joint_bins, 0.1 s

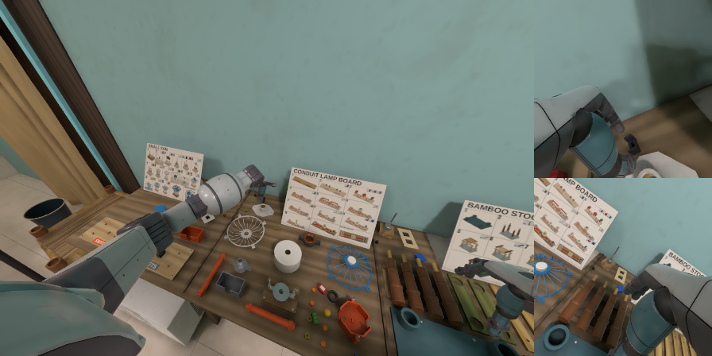R joints 78 93 -87 131 47 -49 55, 489 -429 1020, 0 -1 -100, 100 0 0, 119, tips 21 -14 152, 30 130 154, 6 130 154. L joints 54 36 -48 75 29 -60 43, 842 313 851, 0 1 -100, -98 -19 -1, 26, tips 22 -26 153, 22 -90 154, 8 -55 93. Torso joints 556. Base. Camera 127 29 1551, 76 27 -60, 34 -94 0

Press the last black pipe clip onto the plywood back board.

128 128 128 128 128 128 128 255 128 128 128 128 128 128 128 128 128 127 126 128 125 127 130 128 56 128 128 128 128 128 128 128 128 128 128 128 128 128
